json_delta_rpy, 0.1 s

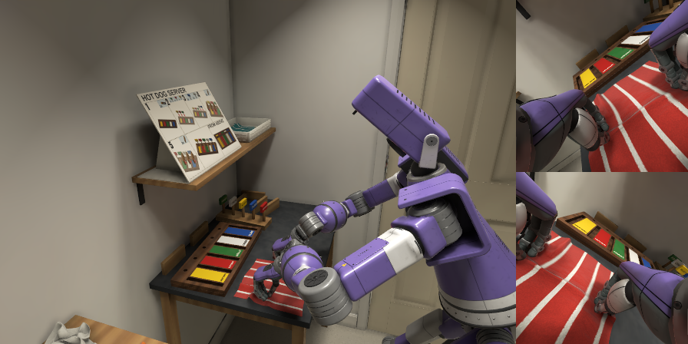R 521 -20 16, 0 0 -100, 100 4 0, 0, tips 15 40 126, 21 50 126, 4 49 125, -13 47 122. L 516 144 17, 1 -1 -100, -100 -4 -1, 0, tips 15 -38 123, 21 -54 125, 4 -46 125, -12 -47 122. Base. Camera 162 988 792, 38 -86 -34, -92 -40 -2

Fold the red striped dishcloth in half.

{"right": {"position": {"x": -0.3, "y": -0.5, "z": 3.0}, "thumb": {"thumb_x": 0.3, "thumb_y": 1.3, "thumb_z": -1.2}, "index": {"index_x": -0.3, "index_y": -2.0, "index_z": -0.7}, "middle": {"middle_x": 0.0, "middle_y": -1.3, "middle_z": -0.4}}, "left": {"position": {"x": -0.3, "y": -0.5, "z": 2.7}, "rotation": {"roll": 0.0, "pitch": 0.2, "yaw": 0.0}, "thumb": {"thumb_x": 0.2, "thumb_y": -1.5, "thumb_z": -0.1}, "index": {"index_x": 0.0, "index_y": 1.4, "index_z": -0.1}}}
